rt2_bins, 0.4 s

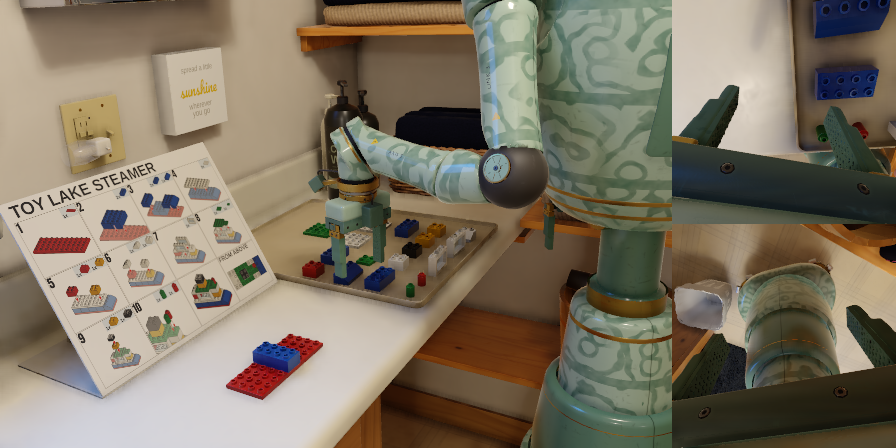R 251 -35 15, 0 0 -100, 0 -100 0, 110. L 98 440 75, 0 0 -100, 56 -83 0, 80. Base. Camera -943 589 522, 94 -10 -34, -12 -99 -5

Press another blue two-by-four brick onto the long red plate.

0 128 128 128 128 128 128 0 159 102 129 128 128 180 69 128 128 128
